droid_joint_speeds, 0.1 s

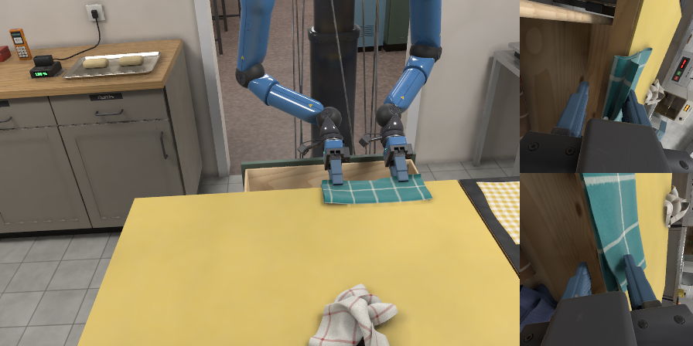R joints -51 -21 102 -59 -51 -13, 407 -54 794, 87 0 -50, 50 0 87, 44. L joints -35 -29 106 -56 -36 159, 405 125 792, 87 0 -50, 50 0 87, 44. Torso joints 680. Base. Camera 1492 -210 1547, -84 -4 -54, -1 100 -7

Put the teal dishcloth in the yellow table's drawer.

[0.00, -0.02, 0.09, 0.05, -0.04, -0.08, 0.59, 0.00, -0.02, 0.07, 0.06, -0.03, -0.07, 0.59, 0.000, 0.000, 0.000, 0.00]
